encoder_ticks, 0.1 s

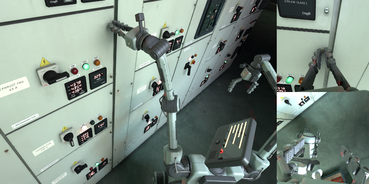R joints 165 17 -146 59 -25 115 -160, 467 -215 1165, 0 0 -100, 0 -100 0, 116. L joints 145 9 23 47 125 83 -7, 382 576 1531, 70 71 -1, 68 -67 29, 11. Torso joints 168. Camera -320 511 1805, 74 -8 -67, -1 -99 12
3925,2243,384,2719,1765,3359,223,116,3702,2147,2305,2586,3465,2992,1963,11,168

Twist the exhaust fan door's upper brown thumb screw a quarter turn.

3926,2243,384,2720,1765,3359,223,116,3695,2162,2269,2586,3501,3001,1662,6,168
